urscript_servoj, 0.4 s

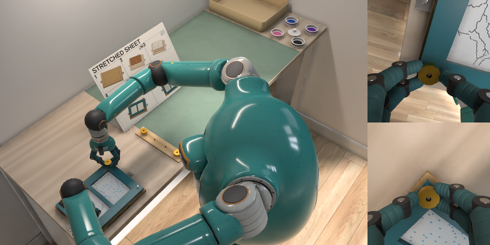R joints 70 38 -62 85 -108 90 50, 490 -115 847, 0 0 -100, -99 -15 0, 17, tips 0 -19 145, 12 14 146, -12 15 146. L joints 75 47 -73 90 -101 82 -54, 484 161 847, 0 2 -100, -37 -93 -2, 17, tips 0 20 145, 12 -15 146, -12 -13 146. Torso joints 487. Base. Camera 102 682 1990, 8 -66 -74, -100 -10 -2
servoj([1.2183, 0.6607, -1.0842, 1.4879, -1.8863, 1.5643, 0.8645]) # right
rq_move(221) # right
set_thumb([0.000, -0.019, 0.145]) # right
set_index([0.012, 0.014, 0.146]) # right
set_middle([-0.012, 0.015, 0.146]) # right
servoj([1.3041, 0.8193, -1.2727, 1.5633, -1.7560, 1.4292, -0.9405]) # left
rq_move(220) # left
set_thumb([0.000, 0.020, 0.145]) # left
set_index([0.012, -0.015, 0.146]) # left
set_middle([-0.012, -0.013, 0.146]) # left
set_torso([0.487])
set_base([0.000, 0.000, 0.0000])

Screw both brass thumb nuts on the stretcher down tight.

servoj([1.1877, 0.6431, -1.0321, 1.4870, -1.9226, 1.6016, 1.4308]) # right
rq_move(251) # right
set_thumb([0.000, -0.001, 0.138]) # right
set_index([0.012, 0.000, 0.141]) # right
set_middle([-0.012, 0.001, 0.140]) # right
servoj([1.3264, 0.8222, -1.3055, 1.5608, -1.7440, 1.4012, -1.5250]) # left
rq_move(252) # left
set_thumb([0.000, 0.000, 0.136]) # left
set_index([0.012, 0.004, 0.138]) # left
set_middle([-0.012, 0.003, 0.140]) # left
set_base([0.000, 0.000, -0.0001])
